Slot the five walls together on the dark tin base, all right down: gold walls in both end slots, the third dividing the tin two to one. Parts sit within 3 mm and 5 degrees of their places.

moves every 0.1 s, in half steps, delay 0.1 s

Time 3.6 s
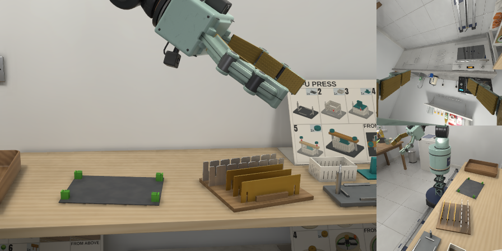C515 R542541443579551465536507593176e431390458

hold
B500503504
B500510514
B500521528
B501531542
B502541553
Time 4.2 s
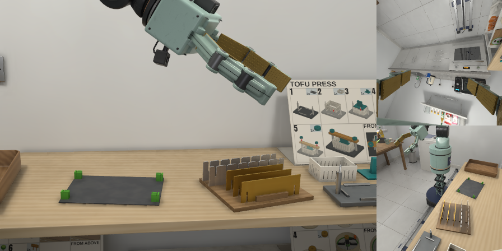C515 R533541454581551471529507595176e421389462

B503548563
B506554570
B510556575
B513557577
B515555575
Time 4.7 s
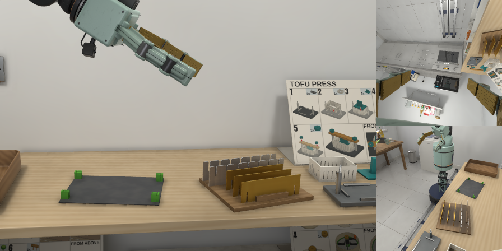C515 R499541489585551489508508599176e392390471

B518551571
B519545564
B517537555
B515529544
B511520531
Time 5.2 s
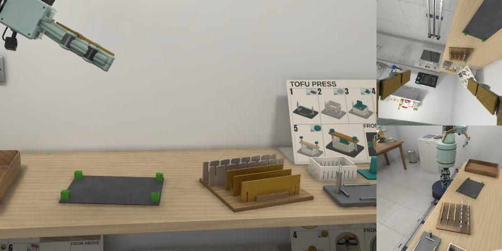C515 R451541524586550511483508598176e349390480

B506510517
hold
hold
hold
hold
